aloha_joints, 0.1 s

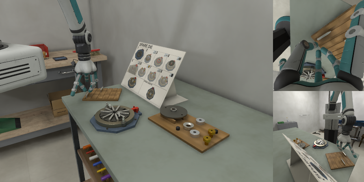R joints -22 53 98 -1 32 83, 553 199 61, -3 -3 -100, 50 -86 1, 14, tips 0 -15 147, 112 -37 130, 9 12 146, -9 12 147, -113 -36 129. Torso joints 856. Base. Camera -108 -552 433, 76 53 -37, 56 -83 -3
[-0.387, 0.921, 1.704, -0.021, 0.552, 1.450, 0.09, 0.000, -0.015, 0.147, 0.112, -0.037, 0.130, 0.009, 0.012, 0.146, -0.009, 0.012, 0.147, -0.113, -0.036, 0.129, 0.856, 0.000, 0.000, 0.000]

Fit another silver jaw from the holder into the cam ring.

[-0.407, 0.952, 1.670, -0.010, 0.552, 1.461, 0.09, 0.000, -0.015, 0.146, 0.112, -0.037, 0.129, 0.008, 0.011, 0.146, -0.009, 0.011, 0.146, -0.113, -0.037, 0.129, 0.857, 0.000, 0.000, 0.000]
